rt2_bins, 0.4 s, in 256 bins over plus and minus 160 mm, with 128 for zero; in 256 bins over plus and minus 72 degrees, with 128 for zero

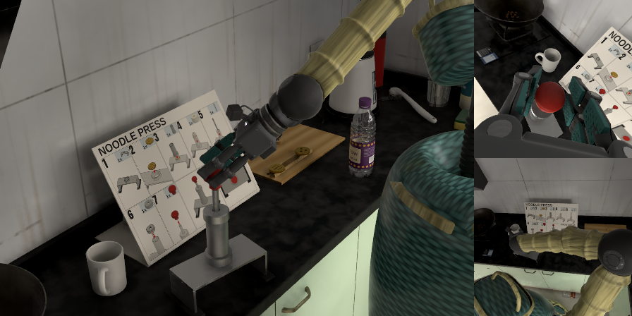R 461 261 1103, 48 58 -66, 78 -63 1, 44. Base. Camera -529 912 1770, 71 -51 -48, -60 -80 -3

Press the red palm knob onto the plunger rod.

0 128 128 123 128 128 128 176 128 128 128
